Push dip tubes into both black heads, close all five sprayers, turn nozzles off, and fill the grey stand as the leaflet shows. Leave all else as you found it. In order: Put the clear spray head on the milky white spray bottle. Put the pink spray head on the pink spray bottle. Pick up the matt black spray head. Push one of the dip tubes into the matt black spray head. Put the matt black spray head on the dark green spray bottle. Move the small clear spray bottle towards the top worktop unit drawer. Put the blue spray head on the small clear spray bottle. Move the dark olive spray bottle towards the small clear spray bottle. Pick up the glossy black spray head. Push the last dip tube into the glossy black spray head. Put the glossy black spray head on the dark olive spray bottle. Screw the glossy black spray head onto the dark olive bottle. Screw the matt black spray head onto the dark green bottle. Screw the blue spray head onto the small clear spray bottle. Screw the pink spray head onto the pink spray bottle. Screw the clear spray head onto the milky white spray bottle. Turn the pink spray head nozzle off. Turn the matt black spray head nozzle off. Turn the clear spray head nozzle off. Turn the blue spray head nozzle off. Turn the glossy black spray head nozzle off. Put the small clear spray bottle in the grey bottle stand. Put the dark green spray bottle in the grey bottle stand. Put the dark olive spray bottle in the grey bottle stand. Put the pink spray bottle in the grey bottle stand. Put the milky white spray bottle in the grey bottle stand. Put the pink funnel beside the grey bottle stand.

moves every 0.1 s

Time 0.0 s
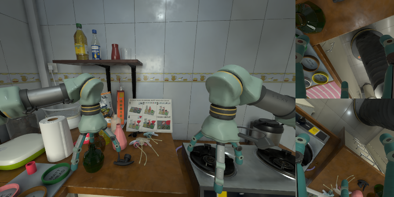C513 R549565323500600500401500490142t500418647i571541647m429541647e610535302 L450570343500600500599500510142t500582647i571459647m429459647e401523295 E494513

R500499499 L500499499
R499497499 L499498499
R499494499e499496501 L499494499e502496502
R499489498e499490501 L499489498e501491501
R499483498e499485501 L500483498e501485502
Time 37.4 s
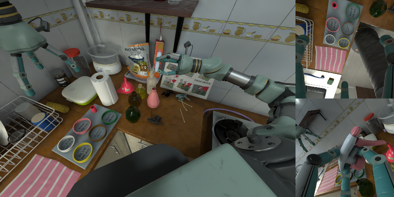C549 R513572372402502522509594532038t500482649i525520653m476518652e620572308 L418557328500600500592500539142t500582647i571459647m429459647e385510266 E477549

hold
R499499498500500499500
R499501497499500496500
R498504496498501493500
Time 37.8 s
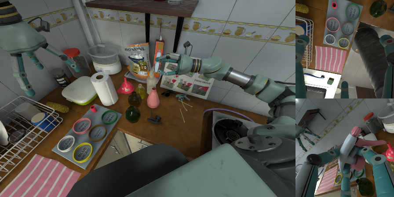C549 R513573371402504521511594532038t500482649i525520653m476518652e620572308 L418557328500600500592500539142t500582647i571459647m429459647e385510266 E477549

R499508495498501493500
R499512494
R499515494499501498500
R498518494
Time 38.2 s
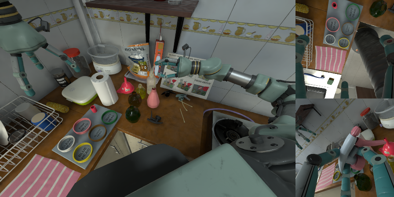C549 R513577370403509522516594530038t500482649i525520653m476518652e621570308 L418557328500600500592500539142t500582647i571459647m429459647e385510266 E477549

R497522493498500499500
R496526492498500499500
R495528493497500498500
R494529495496501497500
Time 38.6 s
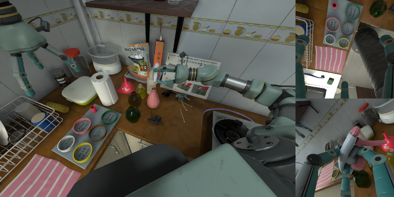C549 R511586369403511522517595527038t500482649i525520653m476518652e620573307 L418557328500600500592500539142t500582647i571459647m429459647e385510266 E477549

R494530499495501496500
R495529502494501496500
R495528507492501496500
R496527511491501495500
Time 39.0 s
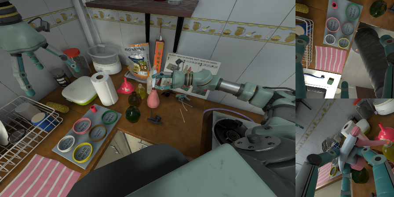C549 R509597370404517522522596520038t500482649i525520653m476518652e618576309 L418557328500600500592500539142t500582647i571459647m429459647e385510266 E477549

R496525514490501495500
R497524517490502495500
R497523518489502495500
R498522518490502495500e484502517
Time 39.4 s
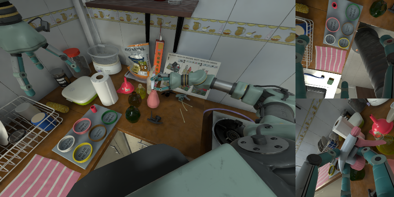C549 R509606376406525521527596507038t500482649i525520653m476518652e614578313 L418557328500600500592500539142t500582647i571459647m429459647e385510266 E477549

R497522518491501495500e483503517
R498521517493501495500e483504516
R498515511e486505512
R499508506498501498500
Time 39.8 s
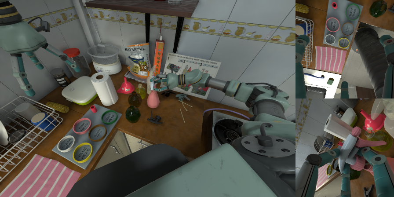C549 R508613382407531520532595499038t500482649i525520652m476518652e609579318 L418557328500600500592500539142t500582647i571459647m429459647e385510266 E477549

R499501501
hold
hold
R498502499501500498500
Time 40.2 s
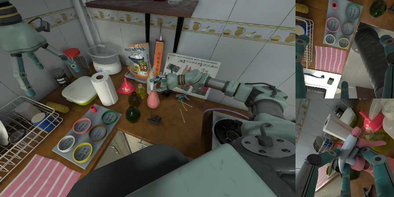C549 R508614382407532520532595499038t500482649i525521652m476518652e609580318 L418557328500600500592500539142t500582647i571459647m429459647e385510266 E477549

R496506499502500498500
R496507499502500498500
R498506499
R501503499
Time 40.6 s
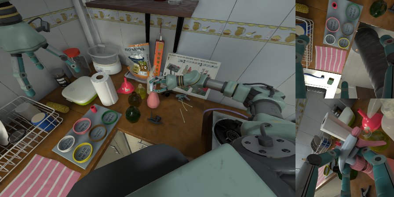C549 R507616382408533521534594500038t500482649i525521652m476518652e608580319 L418557328500600500592500539142t500582647i571459647m429459647e385510266 E477549

R503501499
R505499499
R505498499
R505498499
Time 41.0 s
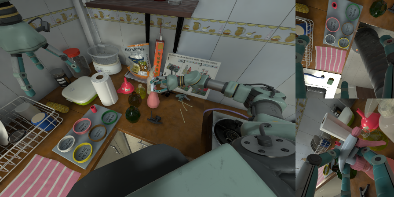C549 R509617382408533521534594500038t500482649i525521652m476518652e608581318 L418557328500600500592500539142t500582647i571459647m429459647e385510266 E477549

R504498499
R503499499
hold
R501500498
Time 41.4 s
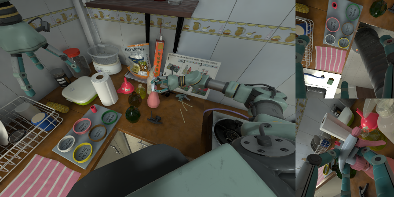C549 R510617383408533521534594500038t500482649i525521653m476518652e609580318 L418557328500600500592500539142t500582647i571459647m429459647e385510266 E477549

R500500498
R501500498500500501500
R501500499499500504500
R503500499499500508500
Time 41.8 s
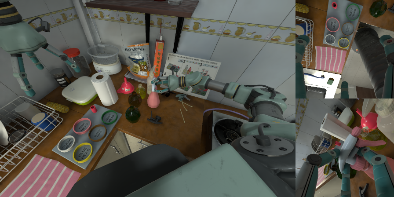C549 R510617383407532521533595500038t500482649i525521653m476518652e609581317 L418557328500600500592500539142t500582647i571459647m429459647e385510266 E477549

R504500499499500511500
R504501499499500513500
R504501498499500513500
R503502498499500512500
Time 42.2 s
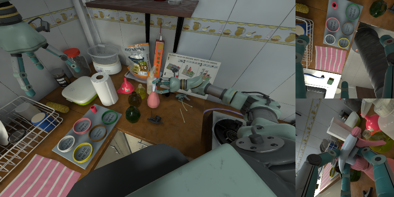C549 R511618383404518520518598498038t500482649i525521653m476518652e608588315 L418557328500600500592500539142t500582647i571459647m429459647e385510266 E477549

R502502498500500510500
R501502499
R501501499500500503500
hold
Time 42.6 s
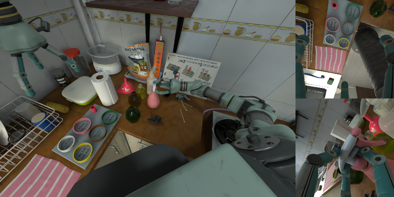C549 R512619383403511520511599498038t500482649i525521653m476518652e606593313 L418557328500600500592500539142t500582647i571459647m429459647e385510266 E477549

R500498498
hold
hold
R499500498
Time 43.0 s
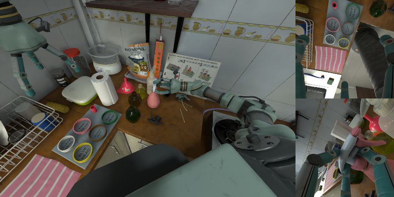C549 R512618383403511520510599498038t500482649i525521653m476518652e606593313 L418557328500600500592500539142t500582647i571459647m429459647e385510266 E477549

R498501498499501499500
R497503498
R497503498
hold
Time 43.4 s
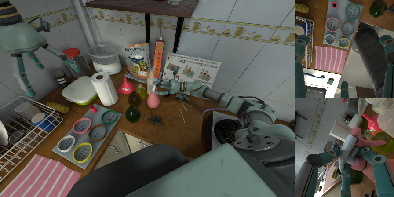C549 R511620383403511521511599497038t500482649i525520653m476518652e606594313 L418557328500600500592500539142t500582647i571459647m429459647e385510266 E477549

hold
hold
R499501498t500506498i497495499m501496499
R499502497t500501500i499500500m500501500
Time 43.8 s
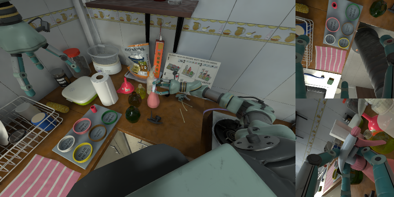C549 R511620383403511521511599497038t500481650i525520653m476518652e605594313 L418557328500600500592500539142t500582647i571459647m429459647e385510266 E477549

R499503497t500499500i501501500m498501500
R499504497t500498499i503502500m497502500
R499504497t500498498i504502499m496502499
R499504497t500496498i503500498m496501498
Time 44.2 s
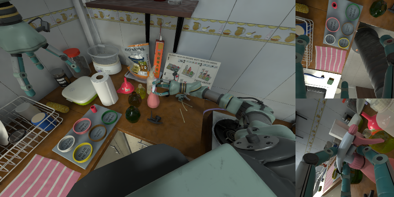C549 R511621383403511521511599497047t500475650i528522652m474520651e605594313 L418557328500600500592500539142t500582647i571459647m429459647e385510266 E477549

R499503497t500490496i504499496m494500496
R499503497t500484495i508501495m490502496
R499502497t500483496i507501497m492502498
R499501497t500492500i504500498m496501499
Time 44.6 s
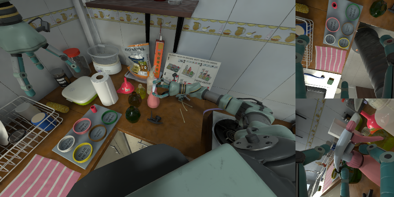C549 R511623382403512521511599497067t500457645i535521647m465521648e605595312 L418557328500600500592500539142t500582647i571459647m429459647e385510266 E477549

Rt500500501
hold
hold
Rt500501501
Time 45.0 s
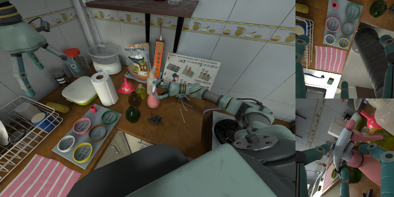C549 R511623382403512521511599497065t500459646i535520647m465521647e605595312 L418557328500600500592500539142t500582647i571459647m429459647e385510266 E477549

hold
hold
R510497496m500499499
R521495494
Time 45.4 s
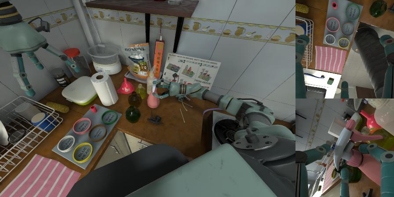C549 R513623381403512521511599497065t500460647i535520647m465520647e605595312 L418557328500600500592500539142t500582647i571459647m429459647e385510266 E477549

R530493493
R531489493
R530477497
R526464502
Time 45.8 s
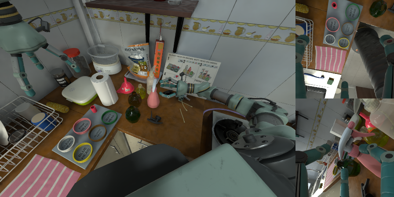C549 R523618380403512521511599497065t500460647i535520647m465520646e611591309 L418557328500600500592500539142t500582647i571459647m429459647e385510266 E477549

R521451507500499500500
R516444510e511467506
R513440511
R511442511
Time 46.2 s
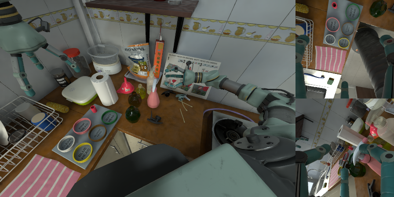C549 R529600384403512520511599497065t500460647i535520647m465520646e616580309 L418557328500600500592500539142t500582647i571459647m429459647e385510266 E477549

R507458507
R504477502
hold
hold
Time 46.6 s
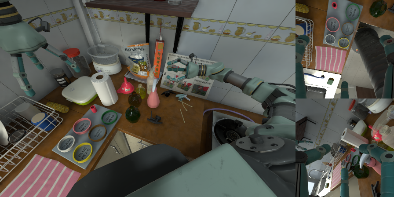C549 R530593386403512520511599497065t500460647i535520647m465520646e618575310 L418557328500600500592500539142t500582647i571459647m429459647e385510266 E477549

hold
hold
B497497496
B488489485
R502498498 B477479471
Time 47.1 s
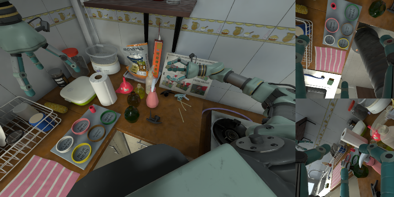C549 R531593385403512520512599497065t500460647i535520647m465520646e620575309 L419558327501600500592500539142t500582647i571459647m429459647e388510265 E477549

B467471459
B461466452
B460465452
B466469458
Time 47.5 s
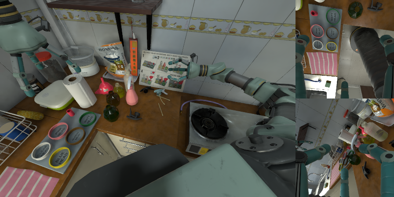C549 R531592385403511520511599497065t500460647i535520647m465520646e617574309 L419556327499600500592501539142t500582647i571459647m429459647e384510265 E477549

B476478470
B488490485
hold
R489499501500500499500
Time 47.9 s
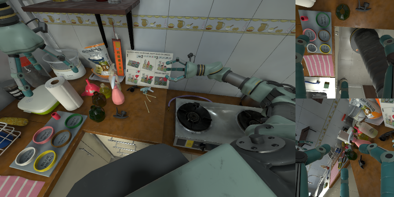C549 R528592386403511520511599497065t500460647i535520647m465520646e614575312 L415557328500600500592500539142t500582647i571459647m429459647e381511266 E477549

hold
hold
hold
hold
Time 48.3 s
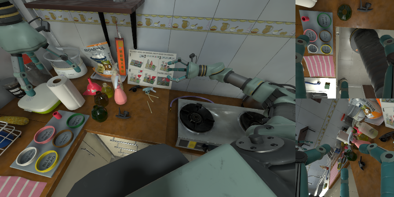C549 R531593385403512520511599497065t500460647i535520647m465520646e619575309 L419557327500600500592500539142t500582647i571459647m429459647e386510266 E477549

hold
hold
hold
hold
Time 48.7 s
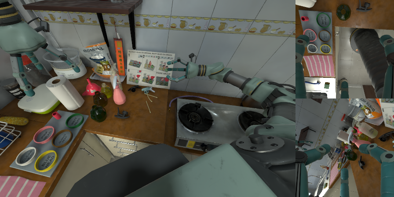C549 R530593386403511520511599497065t500460647i535520647m465520646e617575310 L418557328500600500592500539142t500582647i571459647m429459647e384510266 E477549

hold
hold
R502498497 L502498497
Rt500496501i503502501m497502501
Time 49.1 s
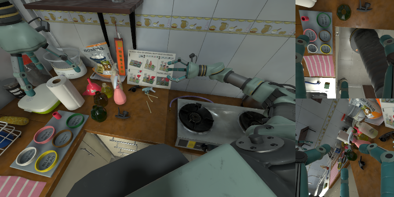C549 R531593386403511520511599497065t500460647i535520647m465520646e618575310 L418557328500600500592500539142t500582647i571459647m429459647e385510266 E477549

Rt500485503i514508503m486509503
Rt500472502i526515502m473516502
Rt500468500i530517499m471517500
Rt500476497i523513496m477513497
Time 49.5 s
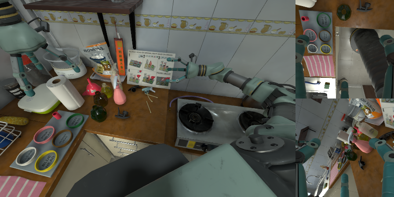C549 R530593386403512520511599497120t500432650i559534650m441534649e618575310 L418557328500600500592500539142t500582647i571459647m429459647e385510266 E477549

Rt500486497i512507497m488507497
Rt500492497
Rt500496499
hold
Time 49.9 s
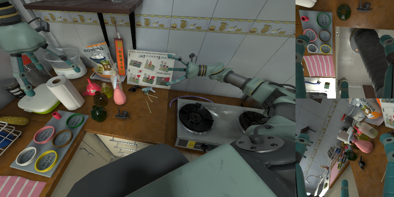C549 R530593386403511520511599497142t500418646i571541647m429541647e618575310 L418557328500600500592500539142t500582647i571459647m429459647e385510266 E477549

Rt500504501i498499500m502499500 L499500499t500497500i498501500m502501500
Rt500514500i491494500m509495500 L504509501501508500500t500489500i490506500m510506500
Ri490494500m510494500 L510522504502518500500t500488500i490506500m510506500
Rt500509499i491495499m509494499 L516532507503526500500t500490500i491505500m509505500
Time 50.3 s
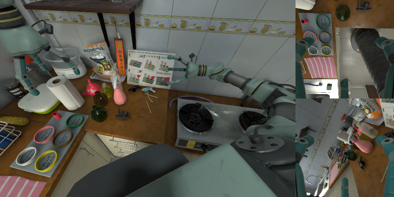C549 R530593386403511520511599497128t500429647i563536647m437536647e618575310 L419560329500600501595500532128t500572647i562464647m438464647e385512267 E477549

Rt500506500i491495500m509495500 L518536508503529500500t500493500i491505500m509505500
Rt500505500i490494500m510494500 L518537508503530500500t500495500i490506500m510506500
R501498498t500505500i490494500m511494500 L518538508503530500500t500495500i491505500m509505500
Rt500506500i490494500m510494500 L518538508503530500500t500494500i491506500m509505500
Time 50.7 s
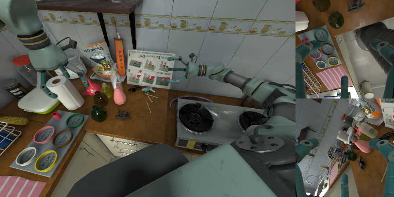C549 R530593386403511520511599497106t500436647i551530647m449529647e617575310 L425573332500600504600500498106t500564647i552470647m448470647e385519272 E477549

Rt500507500i490494500m510494500 L518538508503530500500t500493500i490506500m510506500
Rt500508500i490494500m510494499 L518537508504530501500t500492500i490506500m510506500
Rt500509500i490494496m510494495 L518537508504530501500t500492500i490505500m510506500
R501499498t500509500i490494492m511494491 L518537509504530501500t500492500i496502500m504502500
